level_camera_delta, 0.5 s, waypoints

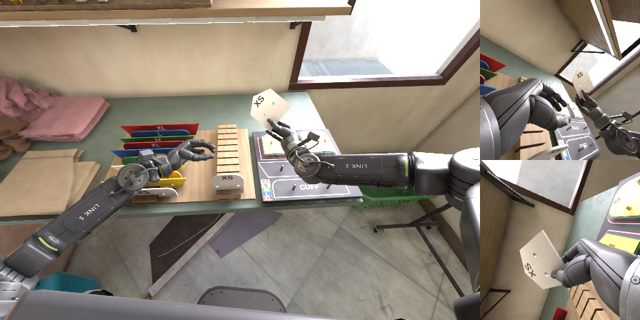R 98 389 474, -79 -23 57, 47 39 80, 0, tips 15 34 103, 18 45 106, 2 41 104, -10 38 101, -23 40 92. L -83 398 349, 99 11 -3, -3 -6 -100, 14, tips 12 -26 104, 20 -53 106, 6 -52 105, -8 -34 55, -18 -32 49. Base. Head 4 51. Camera 583, 0 78 63, 100 0 0

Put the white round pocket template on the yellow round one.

R520530516462509520501t499531481i497474486m502493495r501497498l499501500 L500546466506492523501t500500500i500500500m500500500r500500500l501500500 B500500500 E501500
